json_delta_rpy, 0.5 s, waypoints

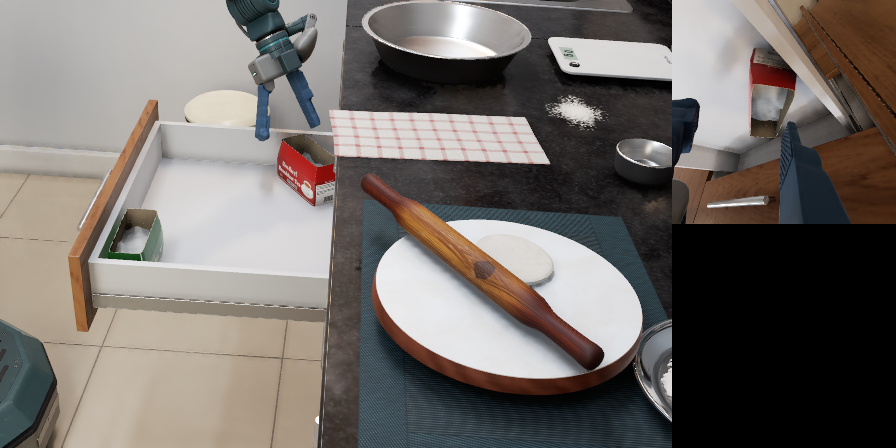R 776 178 123, 49 -35 -80, 79 57 24, 90. Camera 830 -1340 845, 0 85 -53, 100 3 6

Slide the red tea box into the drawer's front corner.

{"arm": {"position": {"x": 2.2, "y": 5.9, "z": -1.2}, "rotation": {"roll": -0.3, "pitch": -0.1, "yaw": 0.6}}}
